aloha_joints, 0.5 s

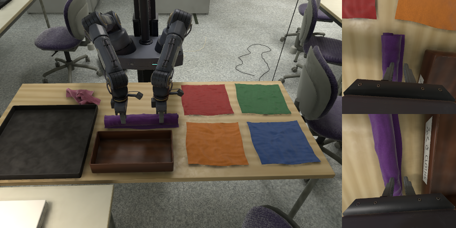R joints -7 69 8 53 -30 66 -65, 632 -89 57, -1 0 -100, 100 -1 -1, 26. L joints -11 68 -3 54 -19 63 -70, 631 90 57, -1 0 -100, 100 0 -1, 26. Torso joints 472. Base. Camera 1567 88 927, -74 4 -67, 4 100 1
[-0.199, 1.190, -0.044, 0.937, -0.337, 1.106, -1.226, 0.24, -0.123, 1.199, 0.136, 0.926, -0.518, 1.144, -1.140, 0.23, 0.472, 0.000, 0.000, 0.000]

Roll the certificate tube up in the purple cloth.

[-0.205, 1.040, -0.054, 1.192, -0.350, 1.001, -1.192, 0.24, -0.123, 1.199, 0.135, 0.930, -0.520, 1.139, -1.139, 0.24, 0.472, 0.000, 0.000, 0.000]
